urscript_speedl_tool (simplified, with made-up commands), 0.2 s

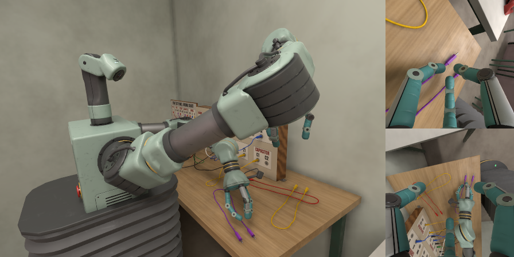R 246 180 582, 6 100 -1, -98 6 18, 96, tips 0 -56 147, 48 28 146, -48 28 146. L 147 464 630, 15 78 -61, 19 -63 -75, 19, tips 0 17 147, 15 -9 147, -15 -9 146. Base. Camera 1330, -1 24 97, 100 6 0

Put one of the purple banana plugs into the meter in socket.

right: speedl(in_tool([0.000, 0.000, 0.000, 0.00, 0.00, 0.00]), a=5)
right: rq_move(83)
right: set_thumb([0.000, 0.000, 0.000])
right: set_index([0.000, 0.000, 0.000])
right: set_middle([0.000, 0.000, 0.000])
left: speedl(in_tool([0.005, 0.026, 0.089, 0.01, 0.00, 0.03]), a=5)
left: rq_move(221)
left: set_thumb([0.000, 0.000, 0.000])
left: set_index([0.000, 0.000, 0.000])
left: set_middle([0.000, 0.000, 0.000])
set_base([0.000, 0.000, 0.00])
